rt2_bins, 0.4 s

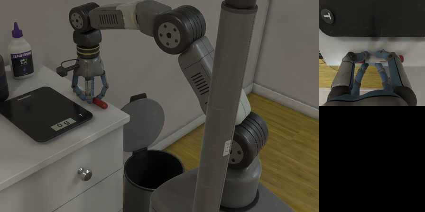R 426 181 837, -1 0 -100, 87 -50 -1, 24, tips 0 -18 124, 19 0 124, 0 20 125, -21 0 124. Camera -458 552 1408, 70 -48 -53, -54 -84 5

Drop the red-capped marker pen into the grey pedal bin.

0 128 128 150 128 128 128 244 128 137 123 117 128 121 128 117 120 140 128 122
